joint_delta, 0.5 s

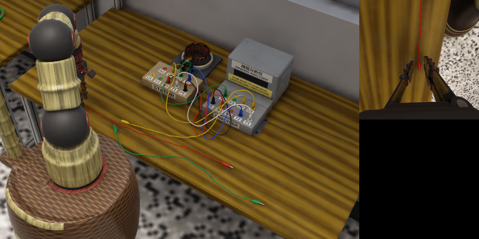R joints -43 27 76 40 -1 38 -53, 468 407 54, -1 -2 -100, -99 -12 1, 28. Torso joints 398. Base. Camera -552 -735 1511, 57 37 -73, 55 -84 1

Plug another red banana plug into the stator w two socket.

R500511497495507493497500 B500500500
